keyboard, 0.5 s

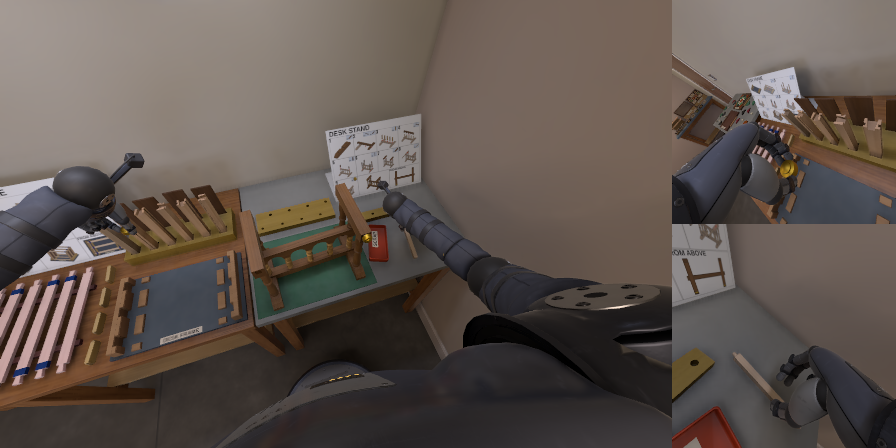R 263 737 505, 0 100 1, 93 -1 38, 26, tips 15 26 125, 24 68 125, 6 68 125, -10 40 66, -22 39 60. L -517 495 337, -2 100 1, 94 2 -35, 19, tips 14 -26 124, 23 -60 125, 6 -61 125, -10 -42 56, -22 -42 51. Base. Head -18 55. Camera 810, 0 82 57, 100 0 0

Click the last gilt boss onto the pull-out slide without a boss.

R> d3 f8 w1 e3 L> x15
